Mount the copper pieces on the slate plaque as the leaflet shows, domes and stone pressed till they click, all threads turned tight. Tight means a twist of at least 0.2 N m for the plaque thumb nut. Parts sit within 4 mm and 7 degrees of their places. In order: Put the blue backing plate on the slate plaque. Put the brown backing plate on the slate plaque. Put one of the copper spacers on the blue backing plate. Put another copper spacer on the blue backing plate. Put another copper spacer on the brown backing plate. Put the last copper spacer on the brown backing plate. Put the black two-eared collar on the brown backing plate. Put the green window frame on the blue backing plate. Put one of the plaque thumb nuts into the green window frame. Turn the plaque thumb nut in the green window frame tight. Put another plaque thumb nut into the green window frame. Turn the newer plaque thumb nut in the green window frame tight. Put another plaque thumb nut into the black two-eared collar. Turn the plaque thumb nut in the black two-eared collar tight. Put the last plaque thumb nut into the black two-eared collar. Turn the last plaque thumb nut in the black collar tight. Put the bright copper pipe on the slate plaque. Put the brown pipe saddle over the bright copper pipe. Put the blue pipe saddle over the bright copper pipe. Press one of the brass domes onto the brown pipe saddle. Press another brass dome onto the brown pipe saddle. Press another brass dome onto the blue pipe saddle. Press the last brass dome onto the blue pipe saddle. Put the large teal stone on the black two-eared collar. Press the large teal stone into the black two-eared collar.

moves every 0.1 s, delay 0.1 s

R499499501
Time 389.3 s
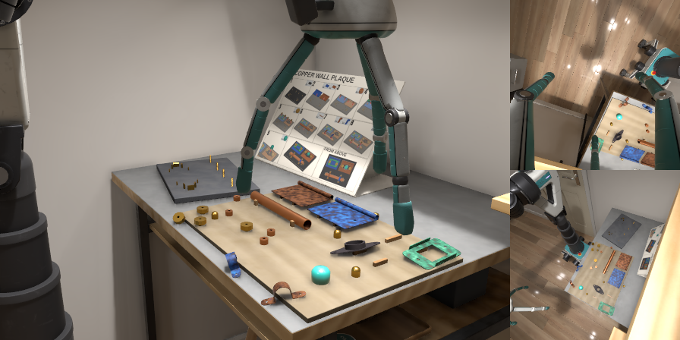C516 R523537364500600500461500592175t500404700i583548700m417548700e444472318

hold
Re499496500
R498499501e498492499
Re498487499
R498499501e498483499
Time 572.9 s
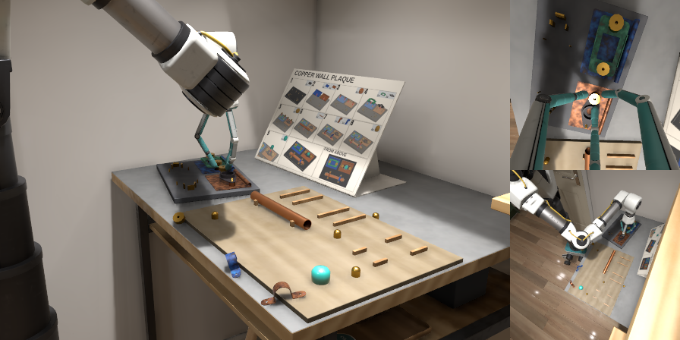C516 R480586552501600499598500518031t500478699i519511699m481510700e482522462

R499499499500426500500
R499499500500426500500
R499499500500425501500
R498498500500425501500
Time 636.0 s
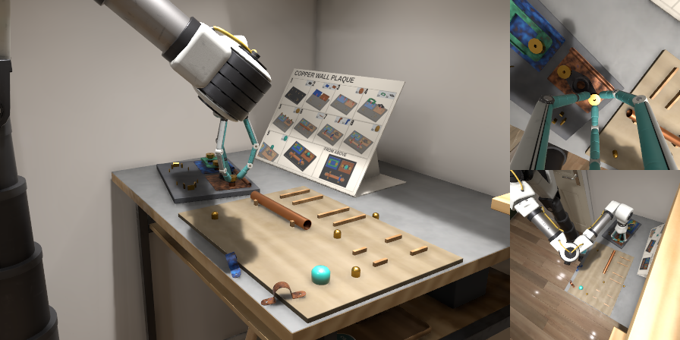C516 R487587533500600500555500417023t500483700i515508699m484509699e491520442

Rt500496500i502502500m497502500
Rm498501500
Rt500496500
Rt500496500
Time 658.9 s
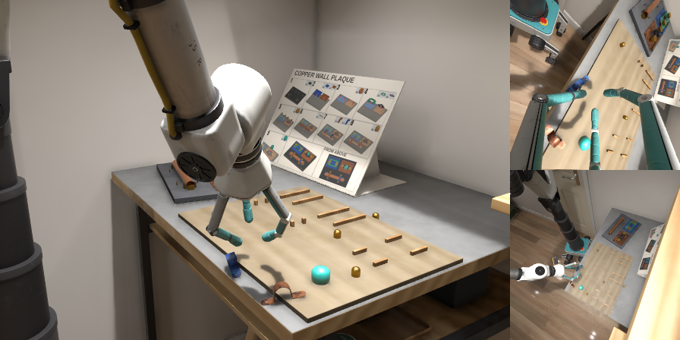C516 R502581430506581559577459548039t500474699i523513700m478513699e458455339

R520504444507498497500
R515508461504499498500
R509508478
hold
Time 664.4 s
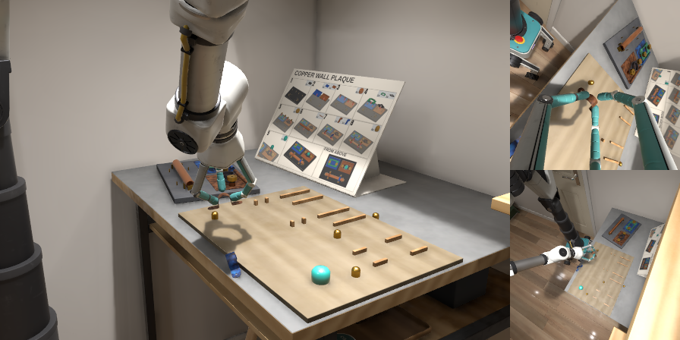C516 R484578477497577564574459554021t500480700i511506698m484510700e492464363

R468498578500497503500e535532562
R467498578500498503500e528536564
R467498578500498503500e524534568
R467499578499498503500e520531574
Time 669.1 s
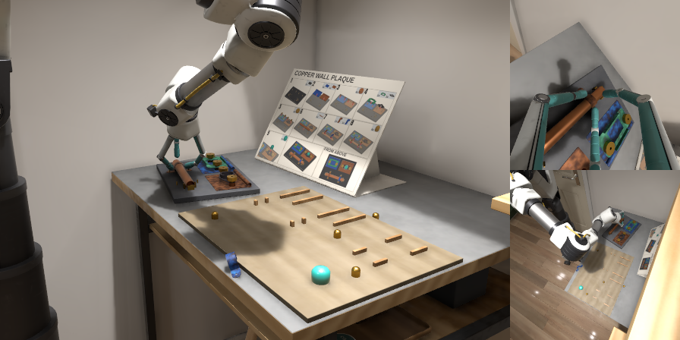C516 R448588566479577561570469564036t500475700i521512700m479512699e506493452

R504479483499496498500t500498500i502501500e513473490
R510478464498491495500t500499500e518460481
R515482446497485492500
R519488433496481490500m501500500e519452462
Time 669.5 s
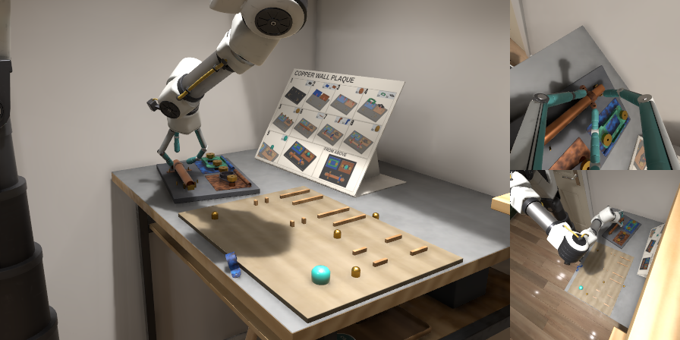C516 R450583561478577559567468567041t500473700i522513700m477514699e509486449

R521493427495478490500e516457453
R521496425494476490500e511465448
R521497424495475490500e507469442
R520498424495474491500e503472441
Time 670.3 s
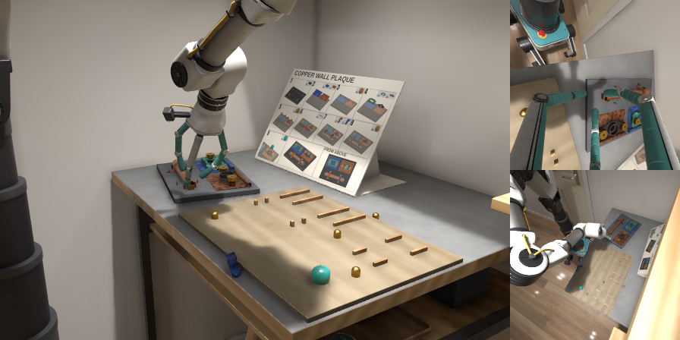C516 R465581510470587538515465592040t500473700i523513700m477514699e515465413

R519498425496473495500e477502430
R520498424497473496500e473501433
R520498423497473497500e472497440
R521499423497472498500
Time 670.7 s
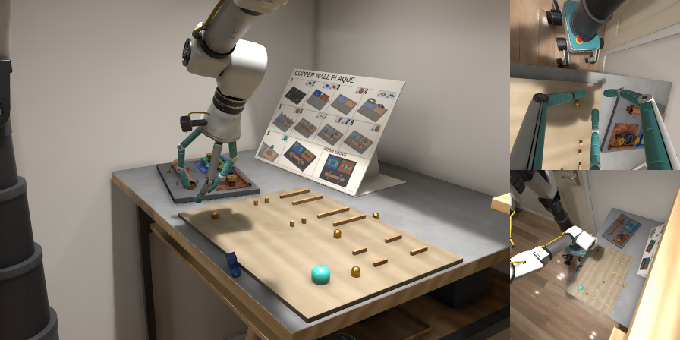C516 R474581480466591525481468593040t500473700i523513700m477514699e506464384

R521499424497472499500
R522499425498472499500
R521500427498475500500
R520503431499478500500
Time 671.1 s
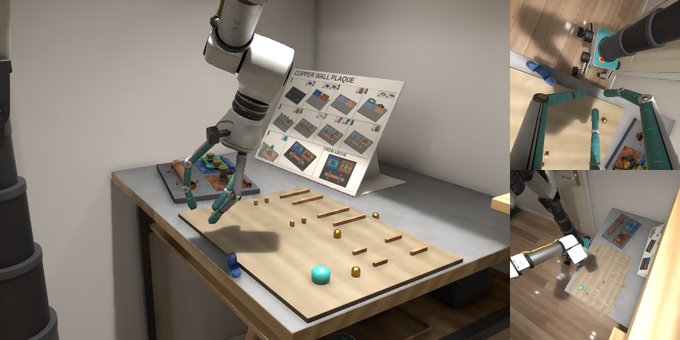C516 R481581454462592511452470582040t500473700i523513700m477514699e497462369

R516506443499484501500
R512510460499490501500
R508511478
R503508490
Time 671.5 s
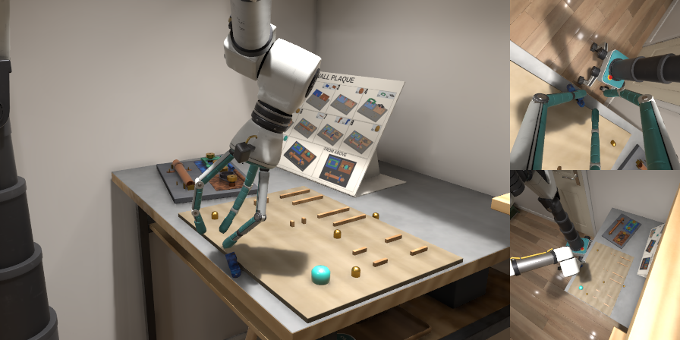C516 R487583435459591504439469573040t500473700i523513700m477514699e492461363

hold
hold
R499499500
hold
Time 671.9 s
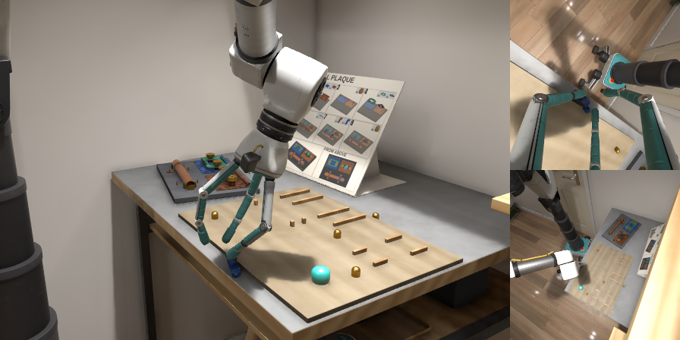C516 R488585434459591503438470572040t500473700i523513700m477514699e492461363

hold
hold
hold
R498498501
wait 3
R500505502499500498500
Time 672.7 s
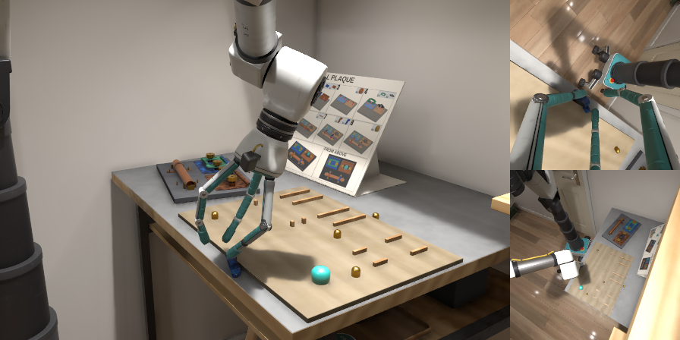C516 R488585434459591503438470572040t500473700i523513700m477514699e492461364

R501511503499499497500
R502515504499499497500
R502515504
R502512502
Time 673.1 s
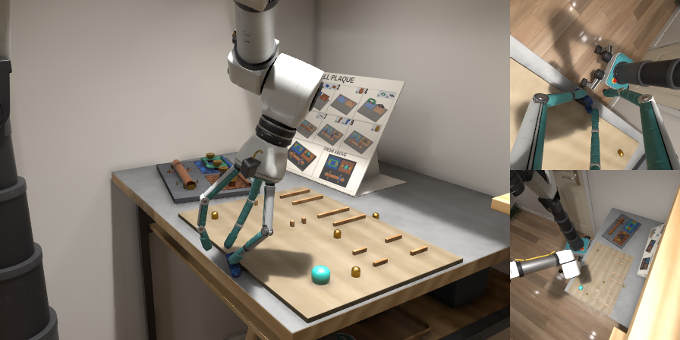C516 R489589435462592502437472572040t500473700i523513700m477514699e495462367

R502508502500500499500t500503500i498498500m502498500
R500505501t500505500i496497500m504497500
R500503501t500505500i496497500
Rt500505500i495498500m504498500
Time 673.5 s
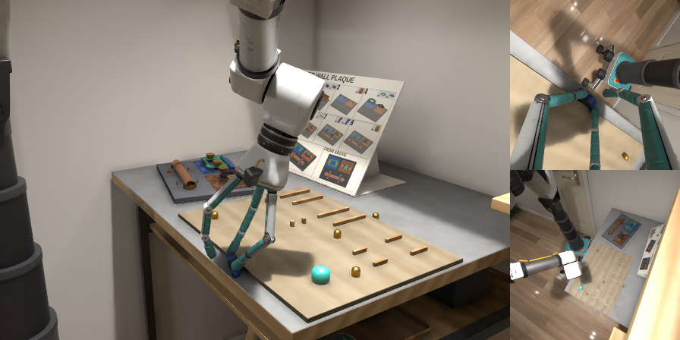C516 R490592435462593502436473572032t500478700i520511700m481511699e497463369

Rt500505500i496498500m504498500
Rt500503499i496498499m504497499
Rt500503498i496498498m505496498
Rt500505499i495497499m506494498
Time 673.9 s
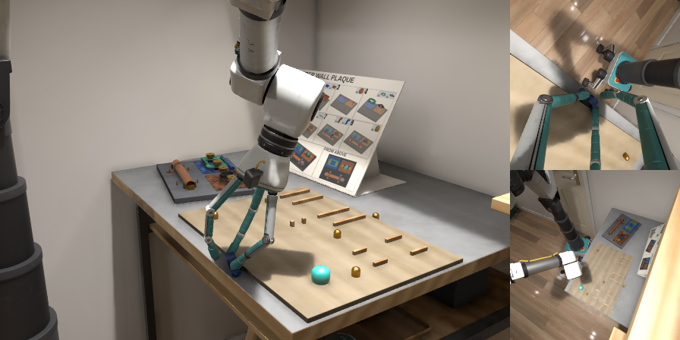C516 R490592435462593502436473572026t500480699i515509699m483511699e497463369

hold
Ri498499500
Rt500505499
hold
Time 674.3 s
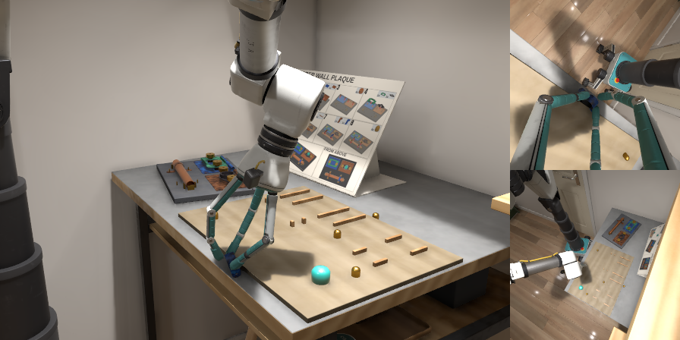C516 R490592435462593502436473572022t500481700i511507698m484511699e497463369

hold
R498487500500501500500
R497475503500503500500
R492465518501511499500
R486463535501519499500
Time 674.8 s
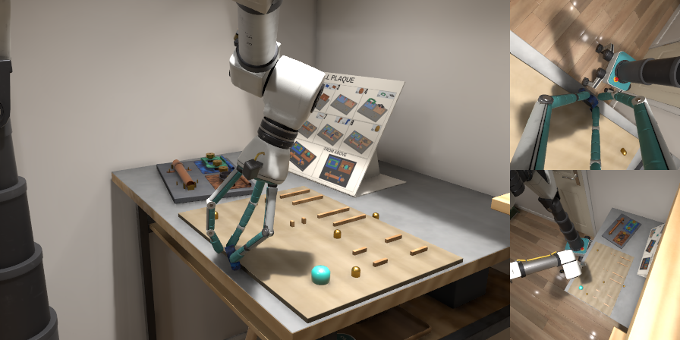C516 R490588436462593503438473574022t500481700i511507698m484511699e495462367

R481470555501526499500
R477481566502530500500
R475490573502533502500m504493499
R474496575503534503500
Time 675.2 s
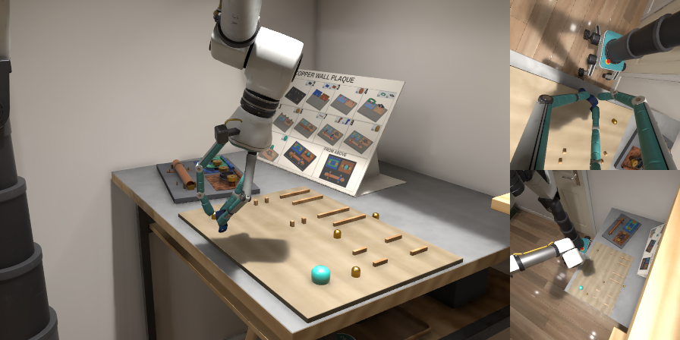C516 R483579458467593516467472590022t500481700i511507698m483511700e497462369

R473498576504534505500
R473499575505534506500
R473499575506534507500
R473500575506534509500
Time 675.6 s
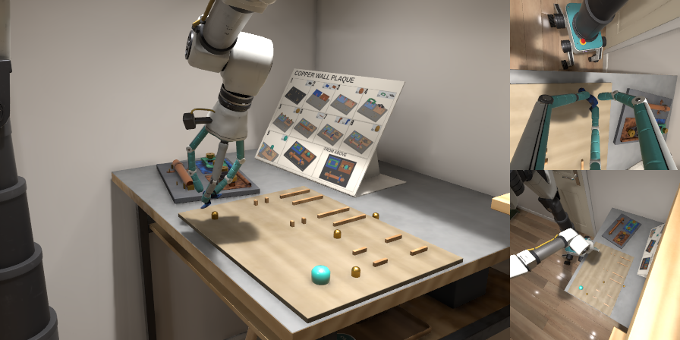C516 R475578485471590532505468595022t500481700i511507698m483511700e505468383

R472500576506533510500
R473500576507533511500e510536542
R473500576507532513500
R473501575508531514500
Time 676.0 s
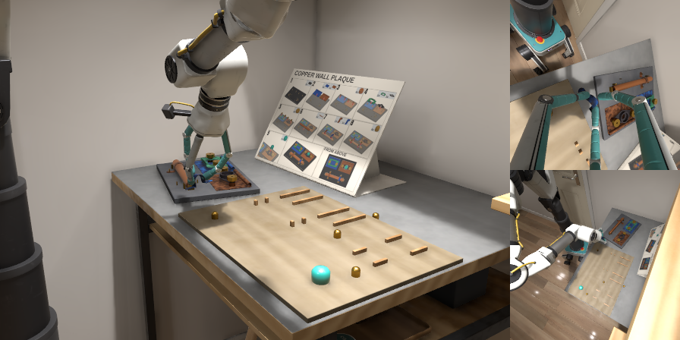C516 R467578508475585546539465585022t500481700i511507698m483511700e509476394

R475504571507527513500
R478507564506522511500
R484510548504515507500
R490513530
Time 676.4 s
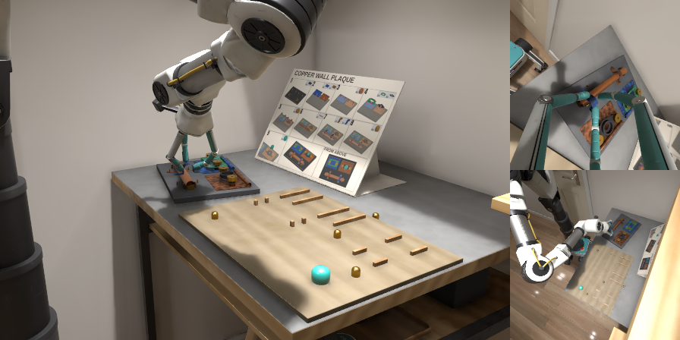C516 R458580535479578559569469566022t500481700i511507698m483511700e507496412

R495510514
hold
R499501502
hold
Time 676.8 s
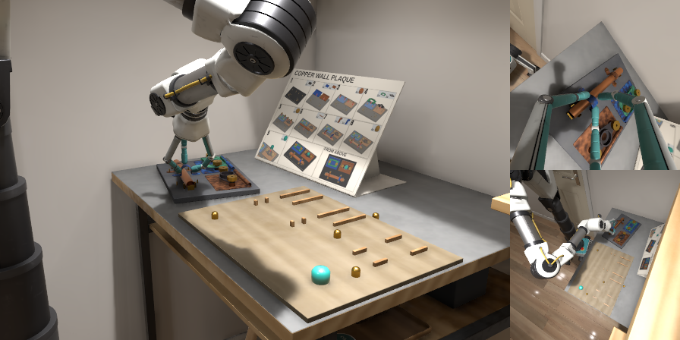C516 R457583538480577560571469563022t500481700i511507698m483511700e505500415

hold
hold
R499499500501500499500t500504499m506494497
R499499500501499497500e502497499
R499500500501498497500e502497499
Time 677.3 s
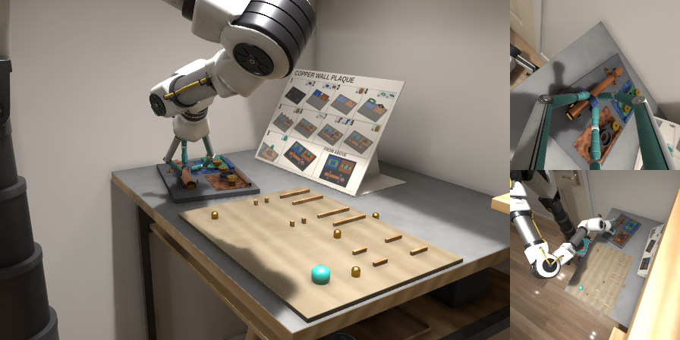C516 R457583538480577561571469563022t500481700i511507698m483511700e505500415

R498502500
R498504500
R498506500500500499500
R498506500
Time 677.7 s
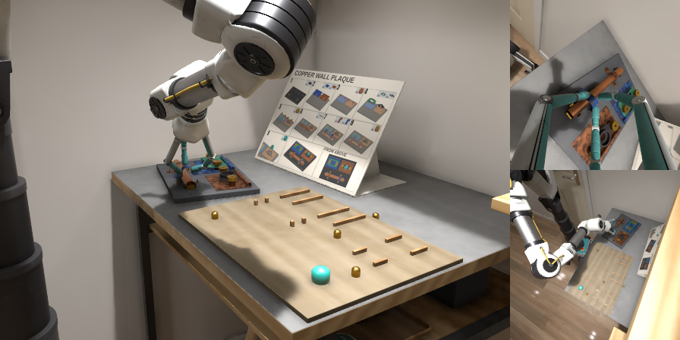C516 R457584538481577561569466564022t500481700i511507698m484511699e505501415

R499506500
R499506500m504493498
R499507499
R499507499t500502499m502497499
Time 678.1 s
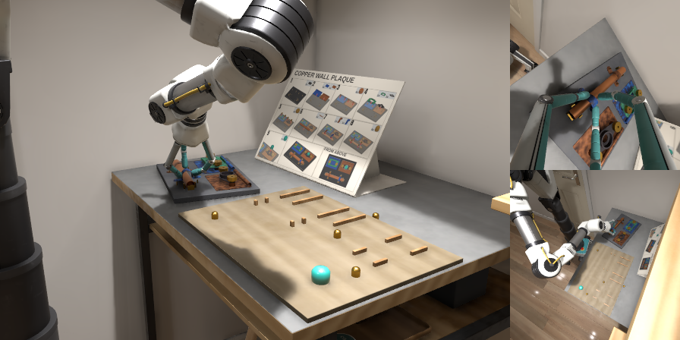C516 R457586539481577561569466564022t500481700i511507698m484511699e504502415

R499506500t500501500m501500500
R499504500t500499500i501501500m500501500
R499501500t500498500i502501500m499501500
R499499500t500497500i503502500m497501500
